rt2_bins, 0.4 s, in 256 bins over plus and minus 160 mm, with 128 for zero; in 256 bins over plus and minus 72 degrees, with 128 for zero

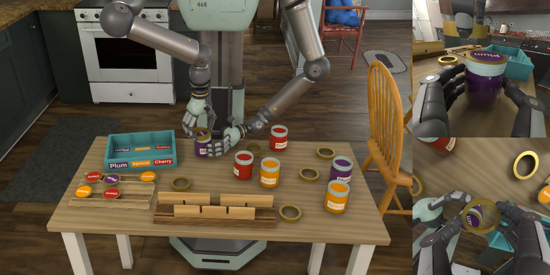R 335 -53 937, 3 -2 -100, 60 -80 3, 65, tips 0 -41 145, 23 34 147, 0 41 147, -23 32 146. L 288 -37 846, 52 -85 -8, -85 -52 1, 65, tips 0 46 145, 23 -36 147, 0 -36 146, -23 -37 147. Base. Camera 1536 79 1703, -83 -8 -55, -8 100 -2

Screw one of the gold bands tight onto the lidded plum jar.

0 92 123 125 127 128 170 154 128 128 128 128 128 128 128 128 128 128 128 128 128 128 128 128 128 128 154 128 128 128 128 128 128 128 128 128 128 128 128 128 128 128
